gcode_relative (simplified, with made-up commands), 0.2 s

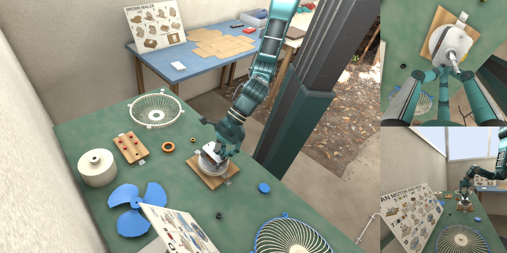R 226 313 905, -1 -1 -100, -76 -65 1, 0, tips 0 -7 152, 6 3 152, -5 3 153. Base. Camera 342 790 1479, 2 -72 -69, -100 -7 5

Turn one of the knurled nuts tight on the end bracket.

G91 G1 X-1.1 Y-1.6 Z-7.3 A0.3 B0.0 C-15.2 S11.5
